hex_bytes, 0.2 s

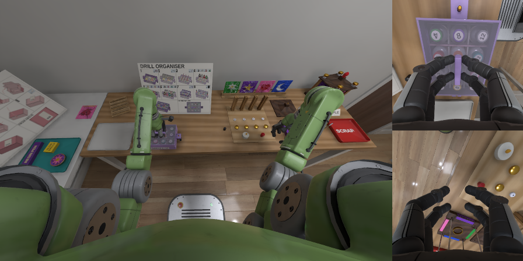R 417 566 314, 0 100 0, -50 0 87, 26, tips 18 -21 146, 18 21 147, -18 21 147, -18 -21 147. L -194 609 362, 0 100 -1, 1 -1 -100, 9, tips 18 13 147, 18 -12 147, -18 -12 147, -18 13 147. Base. Camera 684, 0 85 53, 100 0 0

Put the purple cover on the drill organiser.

800800800800800800CAE800800800800800800800800800800800800800800800800800800E0B8008478058007B88038007B680480084B805800800800
